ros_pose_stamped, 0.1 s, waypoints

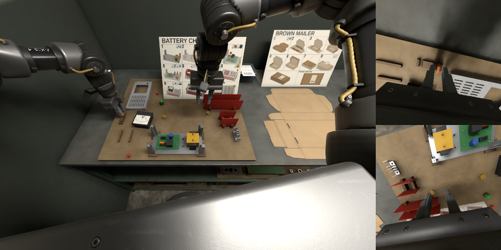R 488 -150 168, 0 0 -100, 18 98 0, 33. L 608 235 46, 0 0 -100, 98 -18 0, 19. Base. Head -11 55. Camera 121 -14 543, 56 -11 -82, -19 -98 0
right_pose: {position: {x: 0.4880, y: -0.1500, z: 0.1675}, orientation: {x: 0.093, y: 0.996, z: 0.001, w: 0.001}}
right_gripper: {position: 0.0327}
left_pose: {position: {x: 0.6076, y: 0.2350, z: 0.0457}, orientation: {x: 0.769, y: 0.639, z: -0.001, w: 0.000}}
left_gripper: {position: 0.0187}
base: {forward: 0.0000, left: 0.0000, turn_left: 0.000}
head: {pan: -0.192, tilt: 0.960}

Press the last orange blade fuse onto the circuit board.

right_pose: {position: {x: 0.4878, y: -0.1502, z: 0.1676}, orientation: {x: 0.097, y: 0.995, z: 0.001, w: 0.000}}
left_pose: {position: {x: 0.6071, y: 0.2351, z: 0.0406}, orientation: {x: 0.772, y: 0.636, z: -0.001, w: 0.002}}
head: {pan: -0.180, tilt: 0.956}
